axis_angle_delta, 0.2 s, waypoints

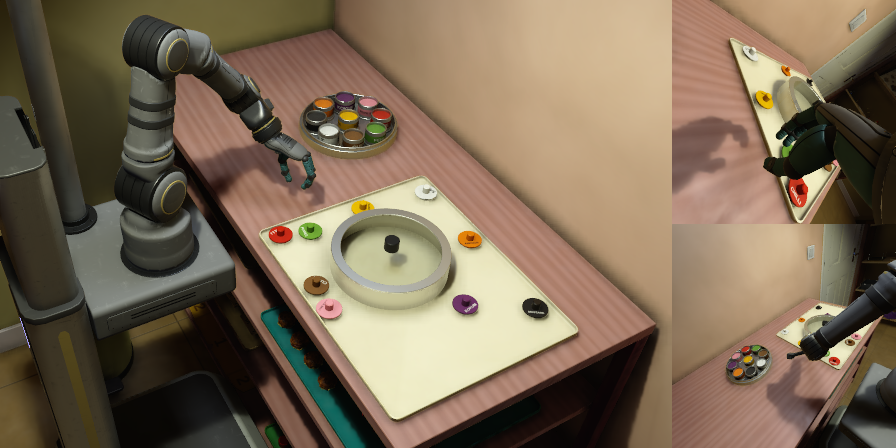R 382 43 74, 4 -10 -99, 56 -82 10, 28, tips 13 19 104, 18 60 105, 3 60 106. Base. Camera -244 -1098 1141, 40 62 -67, 86 -50 5

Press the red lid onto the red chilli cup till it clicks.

position: -2.8 -2.9 -0.3; rotation: 0.02 -0.02 -1.00 11.5; gripper: 2.8; thumb: 0.0 0.0 0.0; index: 0.0 0.0 0.0; middle: 0.0 0.0 0.0
base: 0.0 0.0 0.0
